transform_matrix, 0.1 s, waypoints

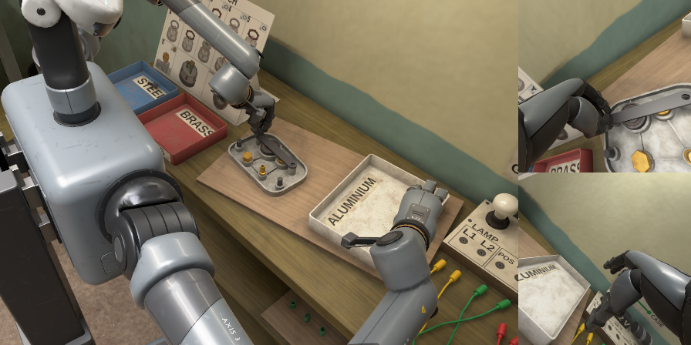R 540 -288 196, 49 19 -85, 73 45 52, 96, tips 17 -13 122, 29 106 123, 6 107 125, -18 107 121. L 510 198 72, 0 0 -100, -93 -36 0, 8, tips 17 -33 123, 24 -58 124, 6 -59 125, -14 -43 56. Camera -61 -655 969, 39 58 -72, 84 -54 2
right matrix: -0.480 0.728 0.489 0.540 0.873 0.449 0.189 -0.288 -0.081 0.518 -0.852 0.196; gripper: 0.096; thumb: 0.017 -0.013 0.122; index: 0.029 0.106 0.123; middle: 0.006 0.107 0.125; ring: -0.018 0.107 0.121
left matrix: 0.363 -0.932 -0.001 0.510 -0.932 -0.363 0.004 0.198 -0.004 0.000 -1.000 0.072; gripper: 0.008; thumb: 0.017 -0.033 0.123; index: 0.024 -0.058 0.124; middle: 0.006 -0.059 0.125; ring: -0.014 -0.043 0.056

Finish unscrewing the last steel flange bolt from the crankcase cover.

right matrix: -0.481 0.728 0.488 0.540 0.873 0.449 0.190 -0.288 -0.081 0.518 -0.852 0.196; index: 0.029 0.106 0.124
left matrix: 0.820 -0.573 0.000 0.512 -0.573 -0.820 0.012 0.198 -0.007 -0.010 -1.000 0.073; gripper: 0.000; thumb: 0.018 -0.048 0.119; index: 0.024 -0.052 0.122; middle: 0.006 -0.051 0.121; ring: -0.013 -0.043 0.057
